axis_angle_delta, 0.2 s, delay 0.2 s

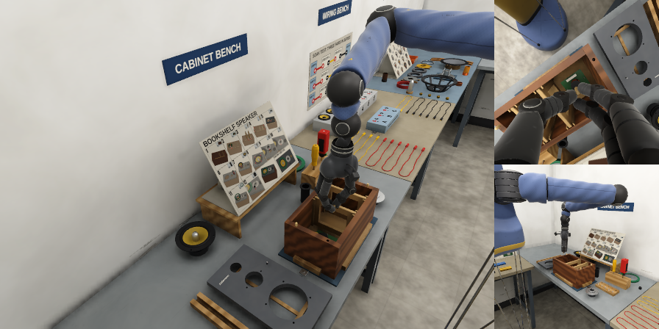R 555 -127 241, 1 7 -100, 77 64 6, 0, tips 0 -10 176, 15 11 178, -15 5 177. Base. Camera 437 629 890, 40 -73 -56, -90 -44 -6

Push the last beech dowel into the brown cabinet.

position: -0.6 6.9 -2.8; rotation: 0.49 -0.13 0.86 1.5; thumb: 0.0 0.4 -0.2; index: 0.0 -0.5 -0.2; middle: 0.0 0.0 0.0
base: 0.0 0.0 0.0
